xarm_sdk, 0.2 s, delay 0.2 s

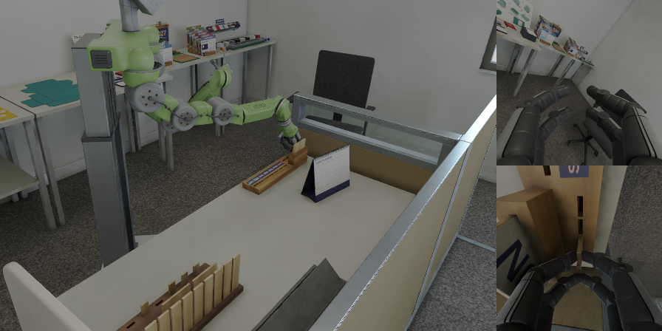R 730 105 73, 37 20 -91, -69 71 -13, 1, tips 18 -7 147, 18 9 147, -18 6 145, -18 -5 146. L 422 483 332, 11 98 -15, 82 0 58, 20, tips 19 18 147, 18 -18 147, -18 -18 147, -18 18 147. Base. Camera 229 -1612 939, 14 86 -48, 99 -14 4
right.set_servo_cartesian([730.5, 105.0, 72.9, -171.9, 23.7, -132.8])
right.set_gripper_position(3)
right.move_thumb(18.4, -7.3, 146.8)
right.move_index(18.4, 9.2, 146.6)
right.move_middle(-18.4, 5.6, 145.5)
right.move_ring(-18.4, -5.1, 145.8)
left.set_servo_cartesian([422.1, 482.9, 331.8, 104.6, -53.2, 162.0])
left.set_gripper_position(134)
left.move_thumb(18.6, 17.7, 146.6)
left.move_index(18.4, -18.2, 146.6)
left.move_middle(-18.4, -18.0, 146.9)
left.move_ring(-18.4, 18.1, 147.1)
base.move(0.0, 0.0, 0.0)

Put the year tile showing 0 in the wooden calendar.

right.set_servo_cartesian([730.7, 105.5, 71.7, -168.1, 23.5, -131.3])
right.set_gripper_position(0)
right.move_thumb(18.4, -2.3, 144.8)
right.move_index(18.4, 0.2, 142.6)
right.move_middle(-18.4, -0.4, 142.5)
right.move_ring(-18.4, 2.0, 142.7)
left.set_servo_cartesian([422.1, 482.9, 331.8, 104.5, -53.2, 162.0])
left.move_index(18.4, -18.4, 146.4)
left.move_middle(-18.4, -18.5, 147.3)
left.move_ring(-18.4, 18.6, 147.5)
